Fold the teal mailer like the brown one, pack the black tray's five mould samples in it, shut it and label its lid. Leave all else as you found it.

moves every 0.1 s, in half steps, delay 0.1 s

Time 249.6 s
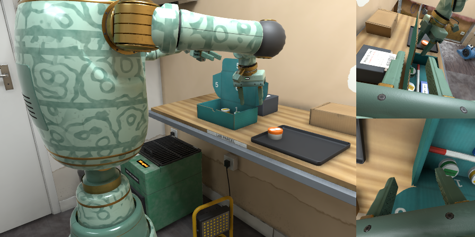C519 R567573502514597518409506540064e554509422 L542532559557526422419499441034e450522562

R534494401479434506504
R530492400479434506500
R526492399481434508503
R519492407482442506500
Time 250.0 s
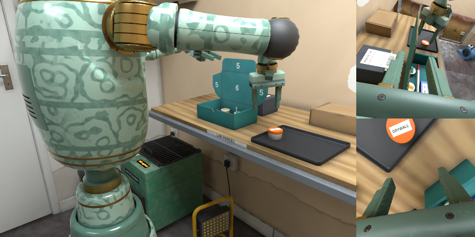C519 R575571482504600508400505492071e556509408 L542532559557526422419499441034e450522562

R516494420485452506500
R510496454489472504500
hold
R498500499498498499500
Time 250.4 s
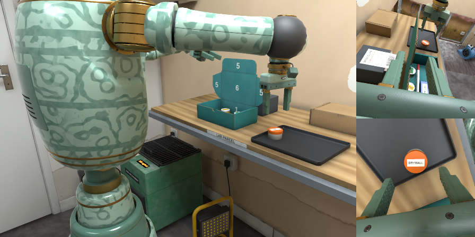C519 R578570468500600500407500464071e556508399 L542532558557526422419499441034e450522562

hold
hold
hold
R500498500
hold
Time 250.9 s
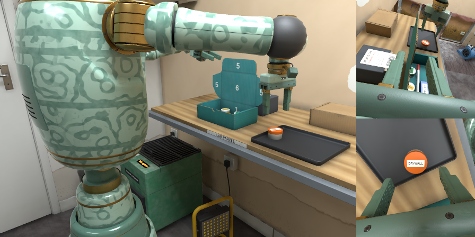C519 R578570468500600500407500463071e556508399 L542532559557526422419499441034e450522562

R501498498
hold
hold
hold
R498524499
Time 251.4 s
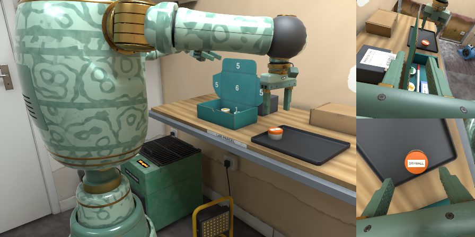C519 R578570468500600500407500463071e556508399 L542532559557526422419499441034e450522562

R498550499
R498564499
R498566499
R498564499
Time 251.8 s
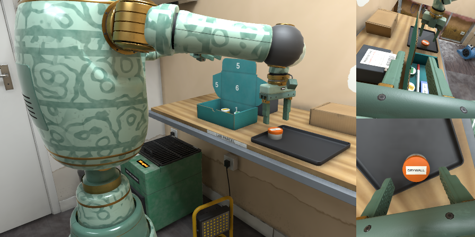C519 R578583468500600500407500464071e555514400 L542532559557526422419499441034e450522562

R498554499
R498532499
hold
hold
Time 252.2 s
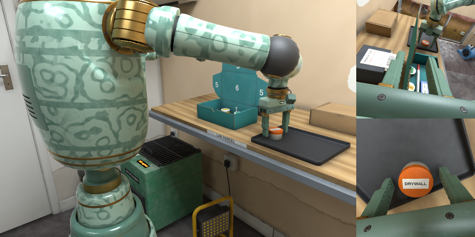C519 R578590468500600500407500464071e554518401 L542532559557526422419499441034e450522562

hold
R500498500500500500474
hold
hold
R498500499
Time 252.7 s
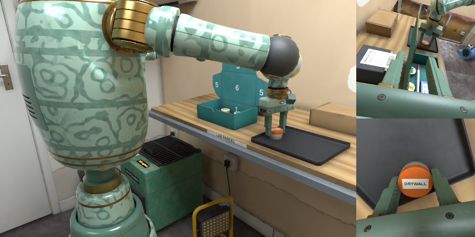C519 R578590468500600500407500464048e554518401 L542532559557526422419499441034e450522562

R498480499
R500442500500500500497
R500416500e511452493
R500410500
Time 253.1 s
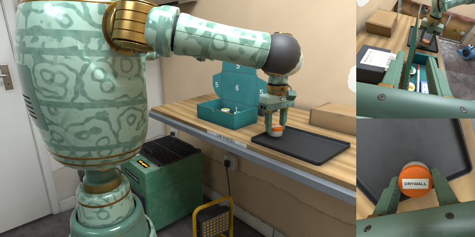C519 R578583468500600500407500464047e555512400 L542532559557526422419499441034e450522562

R497432500
R499466502
hold
hold
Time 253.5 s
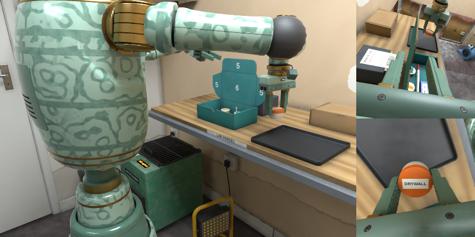C519 R578571468500600500407500463047e556508399 L542532559557526422419499441034e450522562

hold
hold
hold
R498500499
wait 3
R486494514500516500500
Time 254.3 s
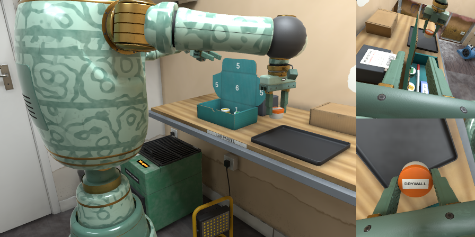C519 R578572468500600500407500463047e556508399 L542532559557526422419499441034e450522562

R473492532500534500500
R460492552501548498500
R451496563501556498500
R446498569501560498500
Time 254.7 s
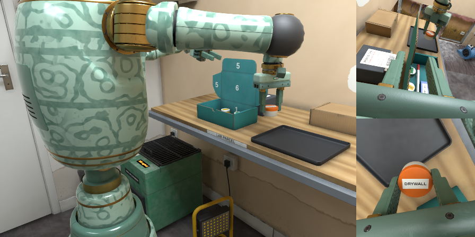C519 R572571476500600500401500489047e556506406 L542532559557526422419499441034e450522562

R444500571500562500500
R444498571500562500500
R444498571501562498500
R447498571501562498500
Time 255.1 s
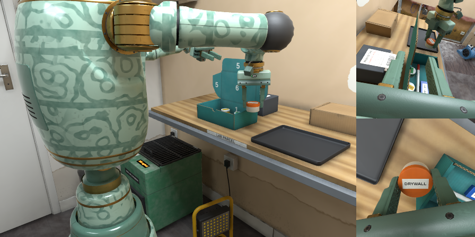C519 R561571489500600500404500528047e555505417 L542532559557526422419499441034e450522562

R447498571501562498500
R448504566501562498500
R453512560503558500500
R466540542503540500500
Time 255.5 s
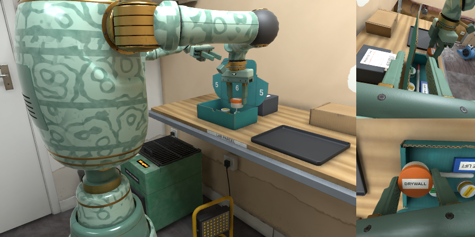C519 R550571504500600499426501567047e552502432 L542532559557526422419499441034e450522562

R481566523500518500500
R491570508500506500500
R496558502
R500546497
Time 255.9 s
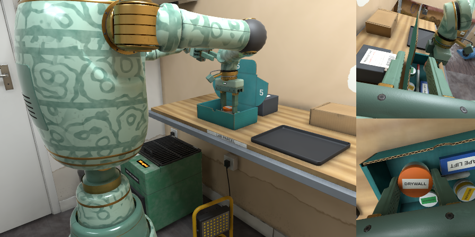C519 R545584510500600499441500581047e547510440 L542532559557526422419499441034e450522562

R500538497
R500522500
R498508499500498500509
hold
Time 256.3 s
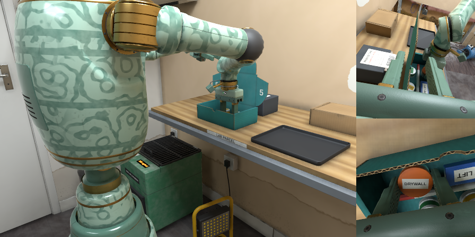C519 R545590510500600500441500581048e546514440 L542532559557526422419499441034e450522562

hold
R500498500
R500492500
R500466500
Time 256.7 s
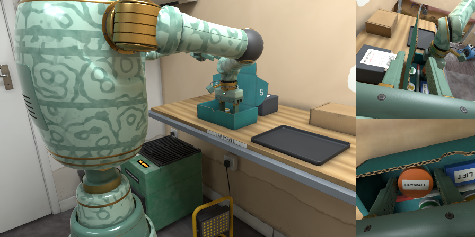C519 R545591510500600500440500580056e546514440 L542532559557526422419499441034e450522562

R500436500501500498500
R504412498504494498500
R511404493507484501497
R519412490513466500500
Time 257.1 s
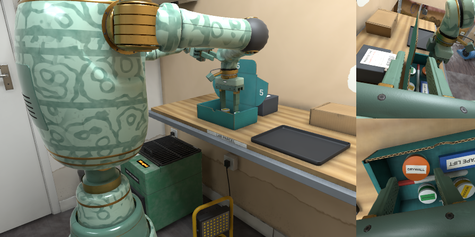C519 R546577510501600502438499578056e549507438 L542532559557526422419499441034e450522562

R525424485520450498496
R528434482523442498500
R530436483523440498500
R531440484523442498500
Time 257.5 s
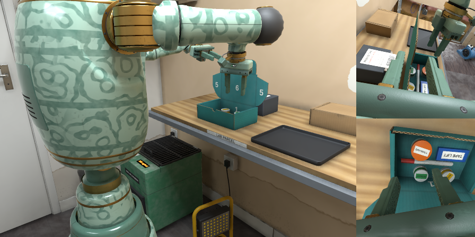C519 R551561507499599517414491550051e554501426 L542532559557526422419499441034e450522562

R535444485523442498497
R543454486523440498500
R550464487523440498496
R559478489523440498500
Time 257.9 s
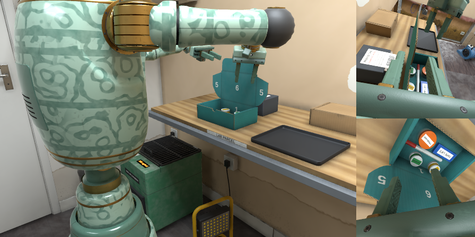C519 R560549504490595531401488507044e556502415 L542532559557526422419499441034e450522562

R566486489523440498500
R566490489524440496500
R564492491524442496497
R559492491521448497500
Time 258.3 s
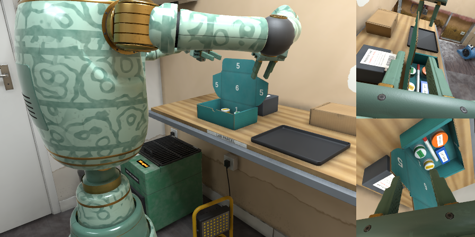C519 R575546502475588541409493458041e555508415 L542532559557526422419499441034e450522562

R548492492517458498500
R527496496510476498500
R510498498
R501498498500498497500
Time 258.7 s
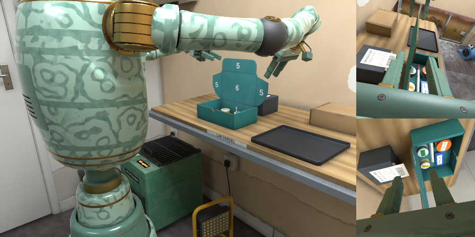C519 R582545501467584542420498441041e554507421 L542532559557526422419499441034e450522562

hold
hold
R491522511500500500494 L516506474
R484544523499500502489 L535514448499498502496e517524476
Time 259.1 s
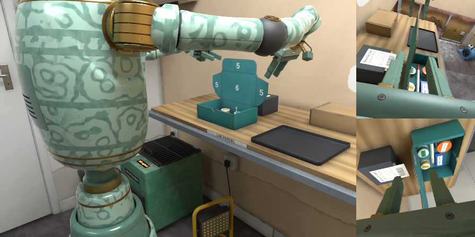C519 R582545501468585542420499440039e554507422 L543532558557526422419499441034e450522562

R481554526 L542518436
R485548524 L538516444
R490528515 L522508464
R493508505500500500470 L506502487500500500470
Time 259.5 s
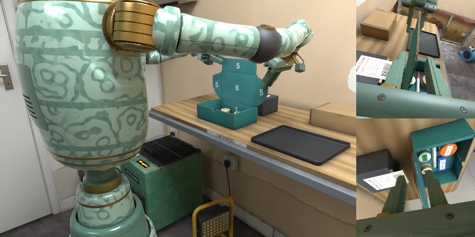C519 R579556506466585541420497440030e552512426 L551535546557526422420498441030e455526557

R497498500
hold
L498498499
L497498497501500498500
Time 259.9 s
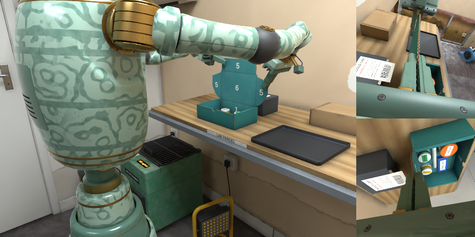C519 R579556507466585541420497440002e552513426 L551536546557526422420498440002e455526557

L492498494511500483500
L488500490524502465500
L480504486538502444500
L474508481551502428500
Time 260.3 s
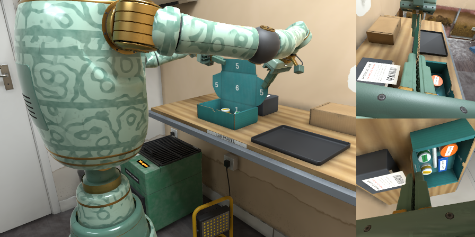C519 R579556506467585541420498440002e552513426 L550536545562526426422519441002e451530558

L474514481558502420500
L476520483558504416500
L481524485558504416500
L485528487557504418500
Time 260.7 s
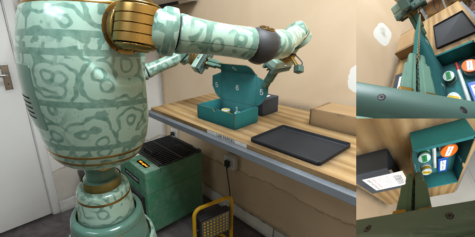C519 R579556506467585541420498440002e552513426 L545539541575516435451579463002e439546554

L489530491559504419500
L494532492559502419500
L498532496559502419500
L504532501560502417500
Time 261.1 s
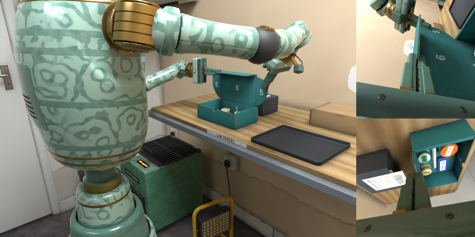C519 R579556507467585541420498440002e552513426 L544547540579496439513599510002e437560539

L509530505560502417500
L513528506558502420500
L513520506548500436500
L511512506534500453500
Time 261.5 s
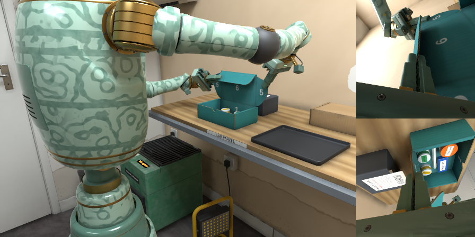C519 R579556507467585541420498440002e552513426 L546552542572481434557571542002e446557535

R498498499 L504506501519502474500
L498500499504502495500
L491490492480500528500
L483482489457502558500
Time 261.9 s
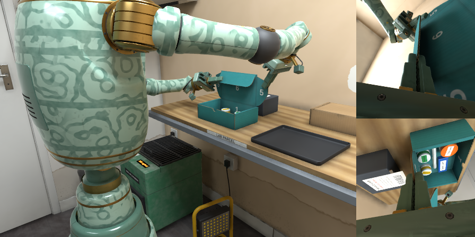C519 R579556506467585541420498440002e552513426 L547553542571479432564560548002e451552537

L480472486440502580500
L483464489433502588522e447520521
L489462494433502588500
L490464502438502581512
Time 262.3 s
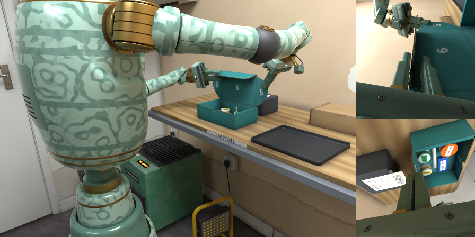C519 R579556506467585541420498440002e552513426 L544547540578495438516598513024e439560537

L470466527453502567500
L449466549471506548500
L452472546502518517500
L469480529533532488500
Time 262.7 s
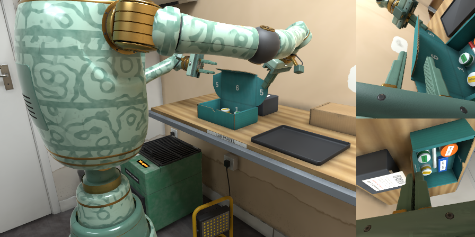C519 R579556506467585541420497440002e552513426 L537540547575511435473595485029e432554551

L484484520546538476500
L486484520550538474504
L485484521550538474500
L485484521550538474500
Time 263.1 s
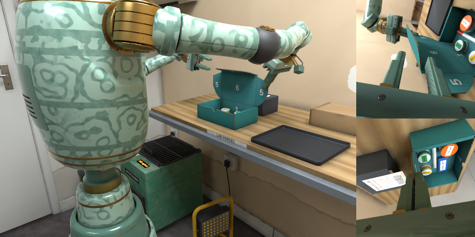C519 R579556506467585541420497440002e552513426 L533537551559524423490597522033e438543558

L488488521550540474500
L491492521549538475500
L494498521549538475500
L498502519550538477504
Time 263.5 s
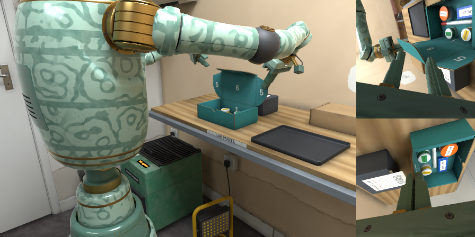C519 R579556506467585541420497440002e552513426 L531535556543543421518582554033e446530561

L503508518552538475500
L507514516549536475500
L510520516549536475500
L516524515549536475500
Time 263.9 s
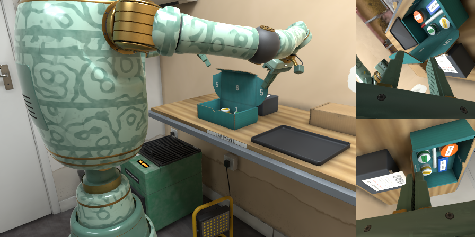C519 R579556506467585541420497440002e552513426 L532537560532564430548553570037e454520560

L520526514550538474500
L521526512549538475503
L518524512545534477500
L515520510536528481500
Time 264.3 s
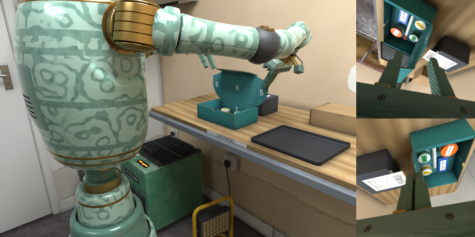C519 R579556506467585541420497440002e552513426 L536543563528580448574517566040e459517557

L508512506520516488500
L502502501507504495500
hold
hold
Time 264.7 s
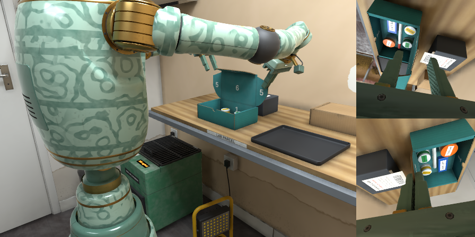C519 R579556506467585541420497440002e552513426 L537545564530585456580503560040e459519556

L506520489500500500495
L512542479501500498490
L516550474
L513544477
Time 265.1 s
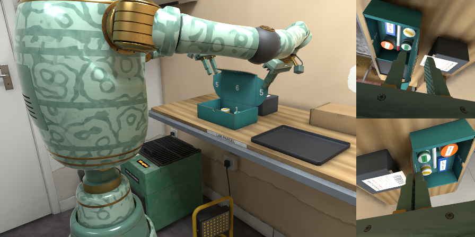C519 R579556506467585541420497440002e552513426 L539551561530585456580502560030e460522554

L509526486
L502508494500500500470
hold
L498498499
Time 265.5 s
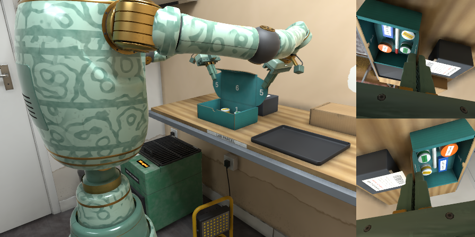C519 R579556506466585541420497440002e552513426 L541556559530585456580502560002e460525552

hold
R498498499500504500500 L498498499501496498500
R493500496503522497500e511504452 L495498493503480497500
R484502494505540494500 L489500485504462495500e451568506
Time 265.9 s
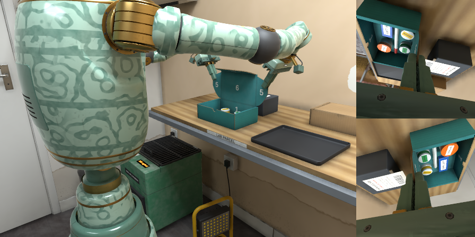C519 R579556506470585543416498446002e553513422 L541556559534585459576501565002e458528553

R475502490506554492500 L482500478504446493500e438582503
R472504490506562492500 L480500474502438491500e434578498
R471504492508564494500 L484500472502436491500
R471506494509564492500 L487502471500434490500
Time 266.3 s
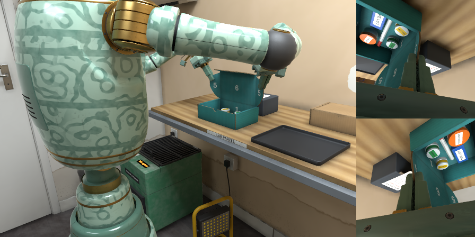C519 R574556504492583555402504480002e555515407 L537556555550584477548495588002e447540553

R470506499509564492500 L490502471499434489500
R470506502511564493500 L493502471499434489500e481544466
R471508504511564493500 L496502471497436487500e496542455
R472508506511564493500 L496504471497436487500
